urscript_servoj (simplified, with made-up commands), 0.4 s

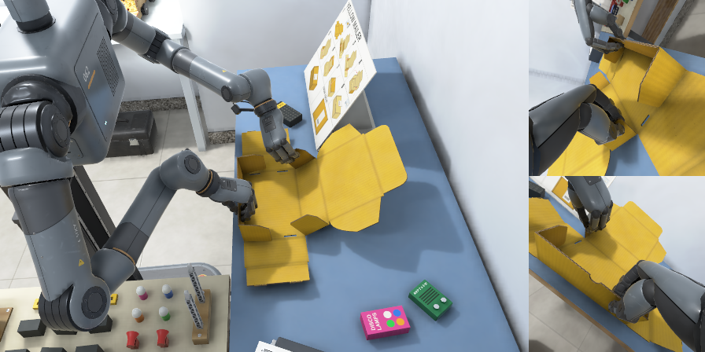R joints 3 44 -66 127 -17 -73 75, 367 -67 55, 2 3 -100, 100 7 3, 0, tips 17 36 122, 24 50 123, 6 50 123, -13 48 121. L joints 10 44 -39 115 52 -47 -59, 500 99 62, 48 -3 -88, 5 100 -1, 0, tips 16 -38 123, 24 -52 123, 6 -52 125, -13 -51 121. Torso joints 759. Base. Camera 456 -792 932, -2 69 -72, 100 -5 -8
right: servoj([0.0606, 0.7611, -1.1599, 2.2157, -0.3021, -1.2764, 1.3163])
right: rq_move(255)
right: set_thumb([0.017, 0.036, 0.122])
right: set_index([0.024, 0.050, 0.123])
right: set_middle([0.006, 0.050, 0.123])
right: set_ring([-0.013, 0.048, 0.121])
left: servoj([0.1714, 0.7762, -0.6872, 2.0134, 0.9146, -0.8141, -1.0379])
left: rq_move(255)
left: set_thumb([0.016, -0.038, 0.123])
left: set_index([0.024, -0.052, 0.123])
left: set_middle([0.006, -0.052, 0.125])
left: set_ring([-0.013, -0.051, 0.121])
set_torso([0.759])
set_base([0.000, 0.000, 0.0000])

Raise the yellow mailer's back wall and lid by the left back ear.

right: servoj([0.0695, 0.7583, -1.1513, 2.2021, -0.2684, -1.2737, 1.3068])
right: set_thumb([0.020, 0.060, 0.113])
right: set_index([0.023, 0.036, 0.117])
right: set_middle([0.006, 0.046, 0.120])
right: set_ring([-0.013, 0.046, 0.120])
left: servoj([0.0689, 0.7735, -0.6979, 2.0478, 0.7783, -0.6871, -1.0742])
left: set_thumb([0.019, -0.059, 0.114])
left: set_index([0.023, -0.044, 0.120])
left: set_middle([0.006, -0.044, 0.121])
left: set_ring([-0.013, -0.046, 0.119])
set_base([0.000, 0.000, -0.0002])
